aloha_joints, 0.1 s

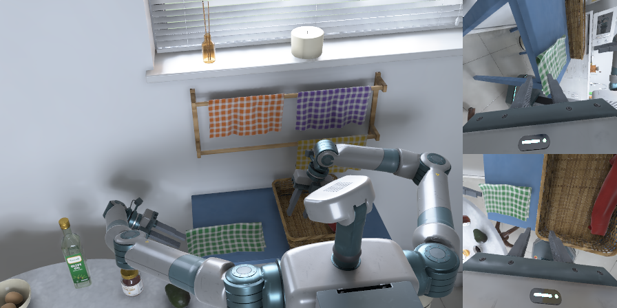R joints 88 27 -79 111 93 -81 84, 542 8 158, 1 32 -95, 0 -95 -32, 49. L joints 72 51 -92 40 148 -98 -30, 615 432 10, -17 -84 -52, -13 -50 86, 40. Torso joints 615. Base. Camera -752 311 1364, 81 -5 -58, -10 -99 -5
[1.249, 0.890, -1.601, 0.702, 2.578, -1.716, -0.531, 0.31, 1.538, 0.466, -1.374, 1.933, 1.625, -1.422, 1.472, 0.38, 0.615, 0.000, 0.000, 0.000]

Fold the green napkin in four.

[1.225, 0.875, -1.593, 0.687, 2.594, -1.719, -0.523, 0.31, 1.503, 0.599, -1.326, 2.009, 1.663, -1.389, 1.413, 0.38, 0.615, 0.000, 0.000, 0.000]
